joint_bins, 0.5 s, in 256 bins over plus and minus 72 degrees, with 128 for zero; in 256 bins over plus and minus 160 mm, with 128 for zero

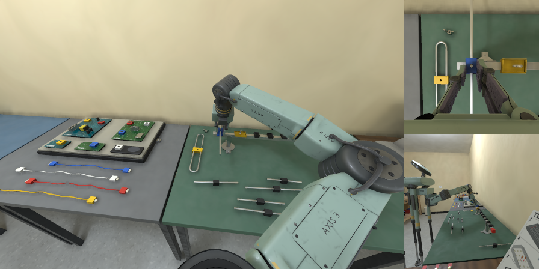R joints 49 106 -76 105 -89 85 51, 781 62 123, 38 5 -92, 13 -99 0, 21. Torso joints 606. Base. Camera 240 21 499, 77 19 -61, 24 -97 0

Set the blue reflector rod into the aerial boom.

128 127 127 129 127 127 128 66 128 128 128 128
